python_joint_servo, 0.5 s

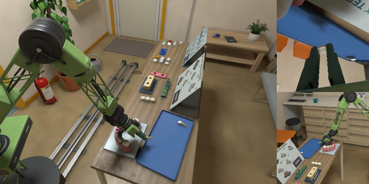R joints 0 41 120 33 -30 130, 905 -72 64, 68 -28 -68, -7 90 -43, 15. Torso joints 535. Base. Camera 779 -595 913, 11 73 -68, 99 -15 0
arm.servo_j([0.008, 0.712, 2.093, 0.578, -0.517, 2.260])
arm.gripper.move(0.015)
torso.move(0.535)
base.move(0.000, 0.000, 0.000)

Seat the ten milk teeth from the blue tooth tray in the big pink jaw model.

arm.servo_j([-0.029, 0.632, 2.213, 0.540, -0.556, 1.454])
arm.gripper.move(0.000)
